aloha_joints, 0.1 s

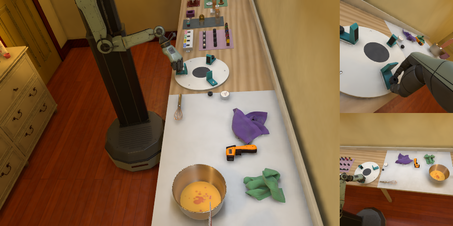R joints -93 -4 100 -33 -81 65, 162 428 38, 0 0 -100, 88 47 0, 12, tips 17 34 149, 22 76 150, 8 54 84, -14 51 75. Torso joints 834. Base. Camera 1621 335 1074, -72 -1 -70, 12 98 -14
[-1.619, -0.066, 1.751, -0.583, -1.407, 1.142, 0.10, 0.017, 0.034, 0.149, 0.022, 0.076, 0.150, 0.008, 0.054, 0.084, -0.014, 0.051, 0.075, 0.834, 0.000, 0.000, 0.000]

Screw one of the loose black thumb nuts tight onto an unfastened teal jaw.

[-1.621, -0.063, 1.748, -0.582, -1.406, 1.144, 0.13, 0.020, 0.030, 0.149, 0.021, 0.079, 0.150, 0.008, 0.054, 0.083, -0.014, 0.051, 0.074, 0.834, 0.000, 0.000, 0.000]
